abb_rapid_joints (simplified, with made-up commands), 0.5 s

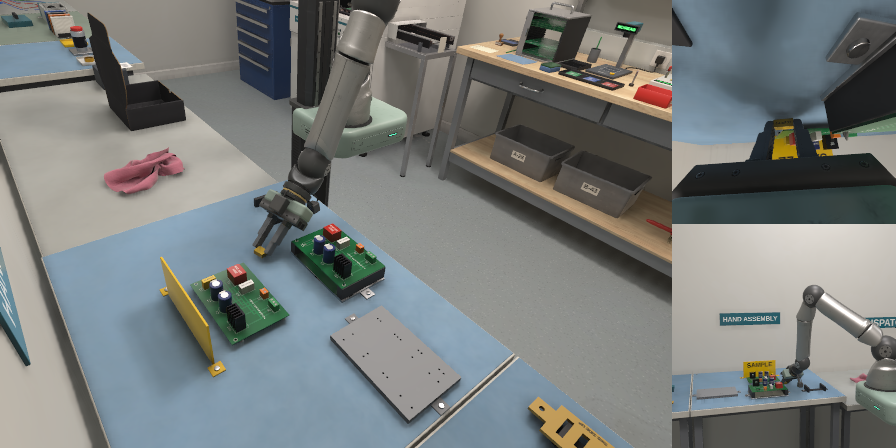R joints 32 49 -21 122 19 -34 16, 344 -484 874, 20 -74 -64, 97 25 1, 25. Torso joints 581. Base. Camera 989 -850 1485, -60 54 -59, 62 78 7
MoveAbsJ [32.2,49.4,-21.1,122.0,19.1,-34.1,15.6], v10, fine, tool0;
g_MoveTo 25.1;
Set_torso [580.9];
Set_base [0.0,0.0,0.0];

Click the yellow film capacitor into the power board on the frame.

MoveAbsJ [46.8,35.1,-6.2,123.1,18.6,-18.3,34.7], v150, fine, tool0;
g_MoveTo 0.1;
Set_base [0.2,-0.1,0.0];
